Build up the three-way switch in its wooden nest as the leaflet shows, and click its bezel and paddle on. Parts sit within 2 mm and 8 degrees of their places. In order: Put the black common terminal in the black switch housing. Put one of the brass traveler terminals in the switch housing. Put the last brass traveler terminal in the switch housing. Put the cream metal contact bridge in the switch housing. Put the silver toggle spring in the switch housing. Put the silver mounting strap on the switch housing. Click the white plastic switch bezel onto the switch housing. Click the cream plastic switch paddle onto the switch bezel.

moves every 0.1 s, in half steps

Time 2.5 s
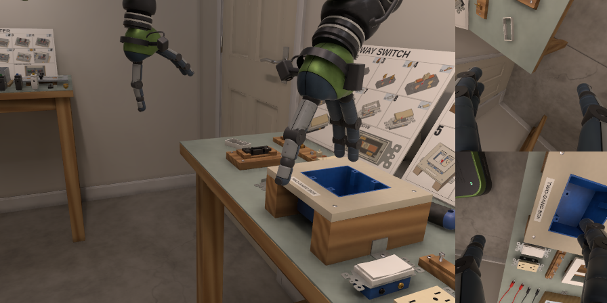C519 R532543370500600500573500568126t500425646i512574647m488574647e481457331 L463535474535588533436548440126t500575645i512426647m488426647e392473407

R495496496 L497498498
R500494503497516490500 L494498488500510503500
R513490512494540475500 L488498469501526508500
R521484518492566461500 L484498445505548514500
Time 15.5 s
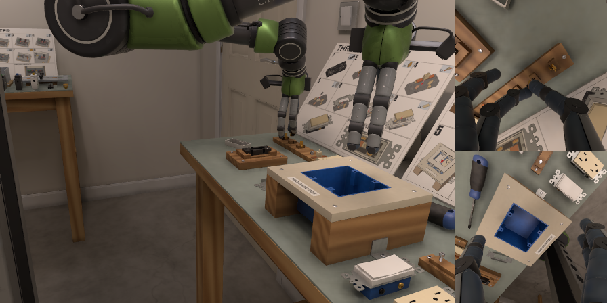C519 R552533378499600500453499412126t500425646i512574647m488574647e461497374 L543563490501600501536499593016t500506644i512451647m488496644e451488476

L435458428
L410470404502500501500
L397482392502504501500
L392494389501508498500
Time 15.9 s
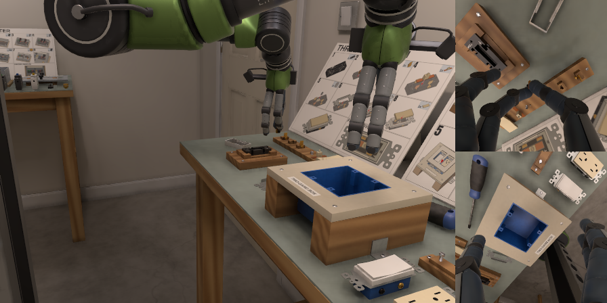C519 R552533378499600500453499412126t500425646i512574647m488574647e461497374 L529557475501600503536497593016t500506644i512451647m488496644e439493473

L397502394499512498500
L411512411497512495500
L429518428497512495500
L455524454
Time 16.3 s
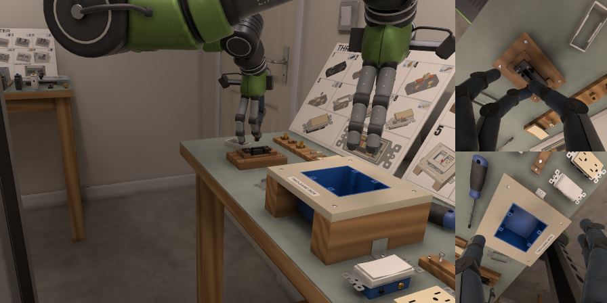C519 R552533378499600500453499412126t500425646i512574647m488574647e461497374 L516559461504600502542496591016t500506644i512451647m488496644e426496472

L475526477
L488520490
hold
hold
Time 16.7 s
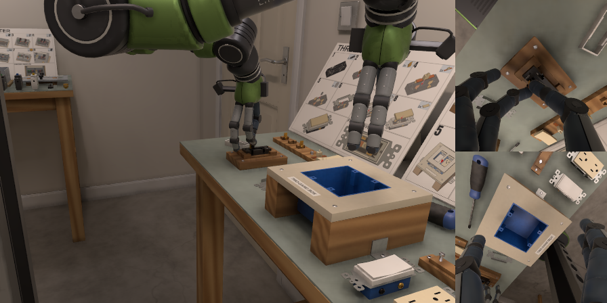C519 R552533378499600500453499412126t500425646i512574647m488574647e461497374 L514562459504600502543496590016t500506644i512451647m488496644e424496472

hold
hold
L498498501498502499500
L498500501500504500500
L498502501500504500500
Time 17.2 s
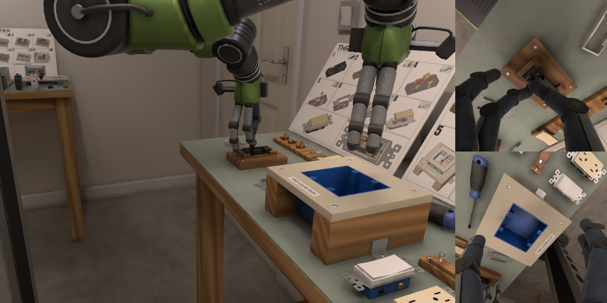C519 R552533378499600500453499412126t500425646i512574647m488574647e461497374 L514562459504600501544497590016t500506644i512451647m488496644e423496473

hold
L498504499
L498504499
L498504501
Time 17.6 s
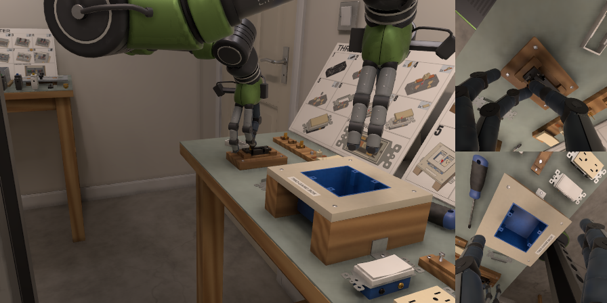C519 R552533378499600500453499412126t500425646i512574647m488574647e461497374 L514563459504600502545497589016t500506644i512451647m488496644e424496473

L498502501
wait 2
L498500501
L498502501
hold
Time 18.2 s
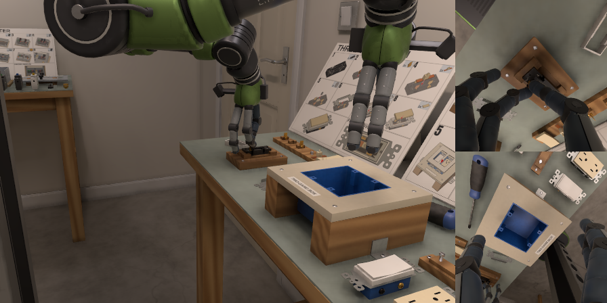C519 R552533378499600500453499412126t500425646i512574647m488574647e461497374 L514563459504600502545497589016t500506644i512451647m488496644e424496473

hold
hold
L498498499
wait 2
L498500499
L498502501
L498504501
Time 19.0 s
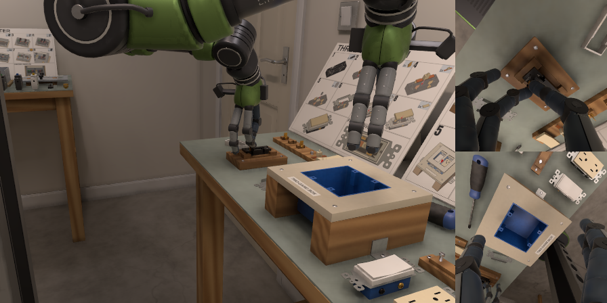C519 R552533378499600500453499412126t500425646i512574647m488574647e461497374 L514564459504600502545497589016t500506644i512451647m488496644e424496472

L498504501
L498504501
hold
hold
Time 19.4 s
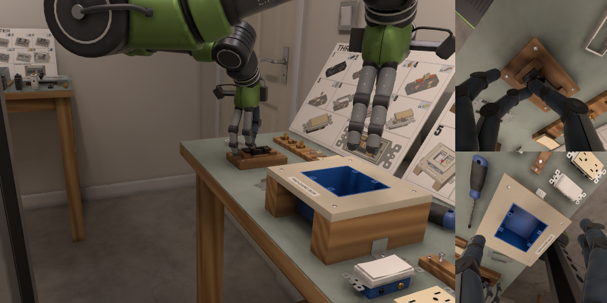C519 R552533378499600500453499412126t500425646i512574647m488574647e461497374 L514564459504600502545497589016t500506644i512451647m488496644e424496472

hold
Lt500501501m500495502
Lm500494502
Lm500494503
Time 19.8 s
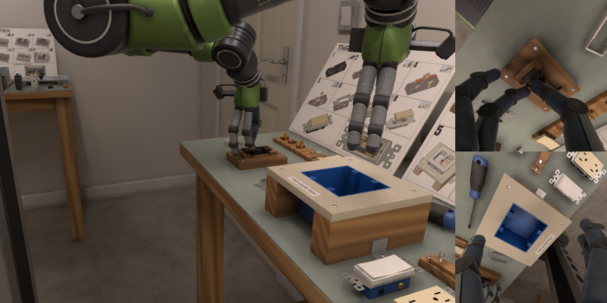C519 R552533378499600500453499412126t500425646i512574647m488574647e461497374 L514565459504600502545497589019t500507645i512451647m488491646e424496472

Lm500494502
Lm500496501
hold
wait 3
L498496501
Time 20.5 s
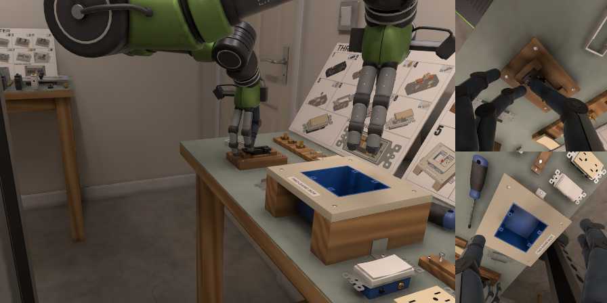C519 R552533378499600500453499412126t500425646i512574647m488574647e461497374 L514565459504600502545497589021t500507645i512451647m488487647e424496472

L498492501
L498484501
L499476504
L513470512499498502500
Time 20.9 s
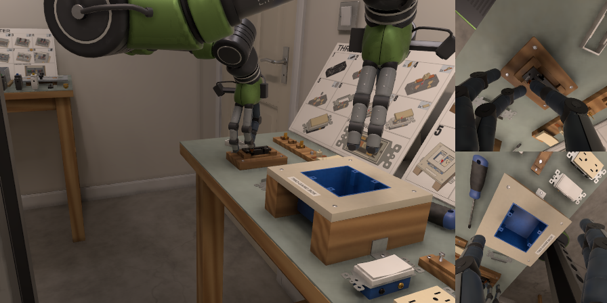C519 R552533378499600500453499412126t500425646i512574647m488574647e461497374 L514562459504600502545497589021t500507645i512451647m488487647e423496473

L531468523501494504500
L559472541501490504500
L580480556503488505500
L601488570501488504500
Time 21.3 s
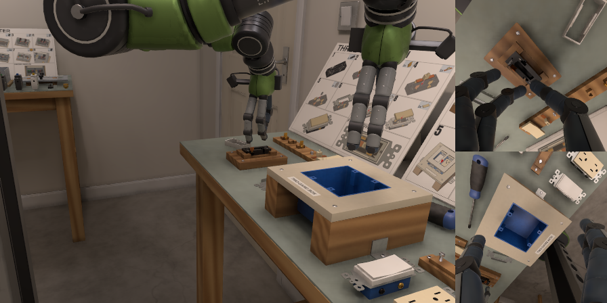C519 R552533378499600500453499412126t500425646i512574647m488574647e461497374 L521559464502600502541497591021t500507645i512451647m488487647e431495472

L611494579501490504500
L612500581499492502500
L605508579498494499500
L584518565496498499500
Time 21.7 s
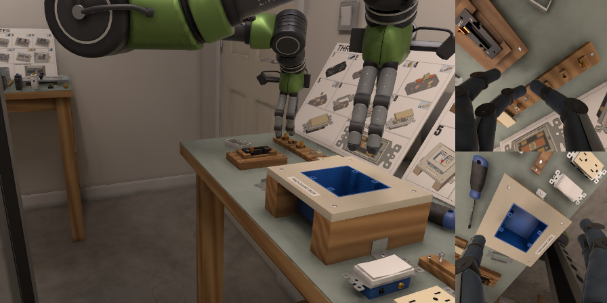C519 R552533378499600500453499412126t500425646i512574647m488574647e461497374 L541559477499600502537499593021t500507645i512451647m488487647e448489472

L561526548
L535522531496502499500
L517514515
hold
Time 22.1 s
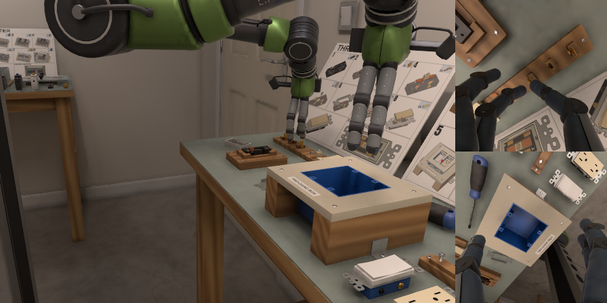C519 R552533378499600500453499412126t500425646i512574647m488574647e461497374 L547562482499600500537501593021t500507645i512451647m488487647e457485473

hold
hold
hold
L498508501
L499518502
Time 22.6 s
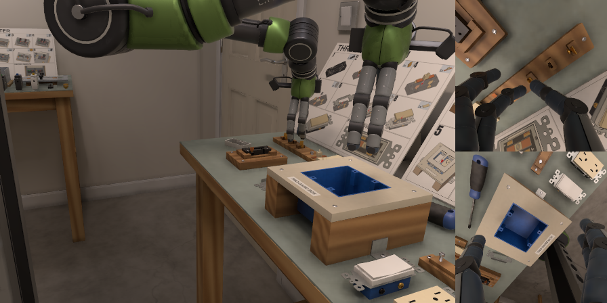C519 R552533378499600500453499412126t500425646i512574647m488574647e461497374 L547563482500600499537501593021t500507645i512451647m488487647e457485473

L499524502
L499524502501500498500
L498520501
L496514499
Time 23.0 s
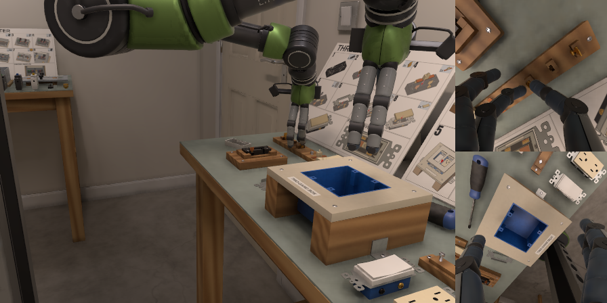C519 R552533378499600500453499412126t500425646i512574647m488574647e461497374 L548567482500600500537500593021t500507645i512451647m488487647e459484473

L497508497
L499504498
L498502499
hold
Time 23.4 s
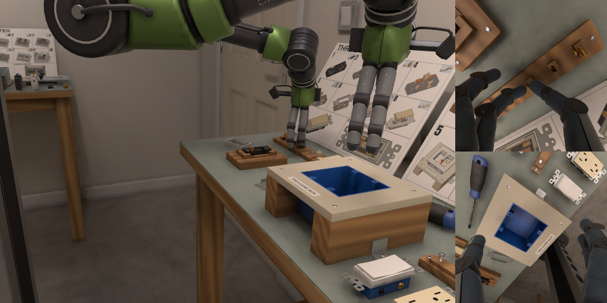C519 R552533378499600500453499412126t500425646i512574647m488574647e461497374 L548568482500600500537500593021t500507645i512451647m488487647e459484473

Lt500499499m500500499
hold
Lt500499499
hold
Lm500505499
hold
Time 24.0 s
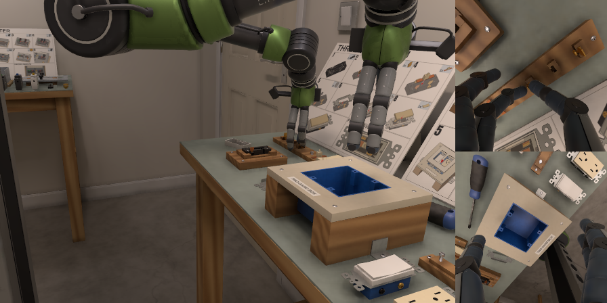C519 R552533378499600500453499412126t500425646i512574647m488574647e461497374 L548568482500600500537500593019t500506644i512451647m488489646e459484473

Lm500505499
Lm500505499
Lm500504499
Lt500501501
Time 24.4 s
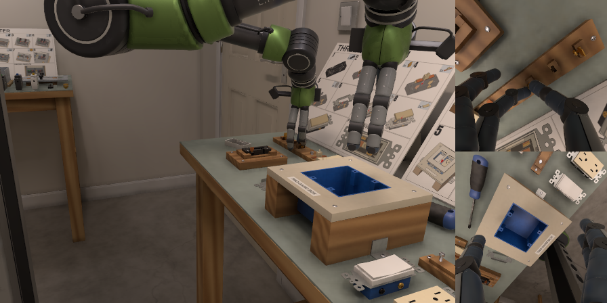C519 R552533378499600500453499412126t500425646i512574647m488574647e461497374 L548568482500600500537500593017t500506644i512451647m488494645e459484473

Lm500504499
Lm500506498
Lm500506497
Lt500499500
